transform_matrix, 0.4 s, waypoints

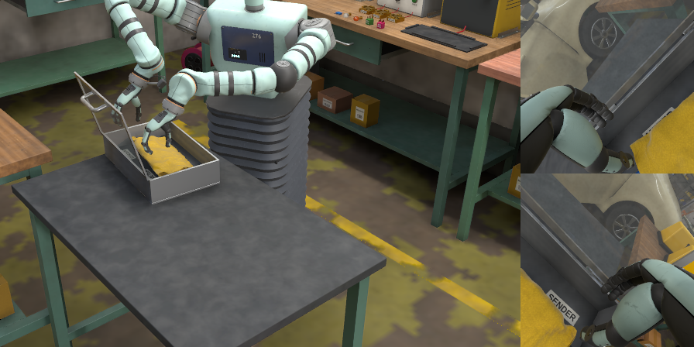R 490 -252 952, -2 2 -100, 81 -59 -3, 46, tips 13 10 105, 18 68 105, 3 69 105. L 610 -85 951, -3 2 -100, -81 59 4, 45, tips 12 -10 105, 18 -68 105, 3 -68 105. Base. Camera 2135 793 1865, -81 -30 -50, -35 94 1
right matrix: 0.590 0.807 -0.025 0.490 0.807 -0.590 0.019 -0.252 0.001 -0.031 -1.000 0.952; gripper: 0.046; thumb: 0.013 0.010 0.105; index: 0.018 0.068 0.105; middle: 0.003 0.069 0.105
left matrix: -0.590 -0.807 -0.027 0.610 -0.807 0.589 0.023 -0.085 -0.003 0.036 -0.999 0.951; gripper: 0.045; thumb: 0.012 -0.010 0.105; index: 0.018 -0.068 0.105; middle: 0.003 -0.068 0.105
base: 0.000 0.000 0.000

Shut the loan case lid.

right matrix: 0.590 0.807 -0.027 0.564 0.807 -0.590 0.018 -0.212 -0.001 -0.032 -0.999 1.080; index: 0.017 0.068 0.105; middle: 0.003 0.068 0.105
left matrix: -0.589 -0.807 -0.029 0.627 -0.808 0.589 0.024 0.070 -0.002 0.037 -0.999 0.969
